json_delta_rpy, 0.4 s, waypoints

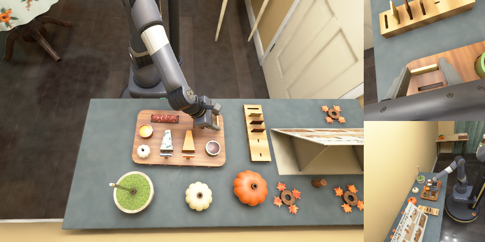R 416 327 56, 2 66 -75, 100 -4 -1, 57. Base. Camera 724 166 734, -41 3 -91, 1 100 2

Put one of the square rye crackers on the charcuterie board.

{"arm": {"position": {"x": -10.2, "y": 21.4, "z": 73.5}, "rotation": {"roll": -1.3, "pitch": -0.1, "yaw": -20.7}}, "base": {"forward": 0.1, "left": -0.1, "turn_left": 0.0}}
